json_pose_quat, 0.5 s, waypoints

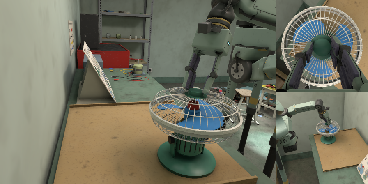R 664 147 237, 39 15 -91, 34 -94 -1, 39. Base. Camera 1044 502 380, -46 -82 -33, -88 48 5
{"arm": {"position": [0.664, 0.147, 0.237], "rotation": [0.040, -0.962, -0.169, -0.209], "gripper": 0.039}, "base": [0.000, 0.000, 0.000]}

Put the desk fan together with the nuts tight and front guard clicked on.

{"arm": {"position": [0.667, 0.147, 0.221], "rotation": [0.037, -0.963, -0.169, -0.206], "gripper": 0.026}, "base": [-0.001, 0.000, 0.000]}
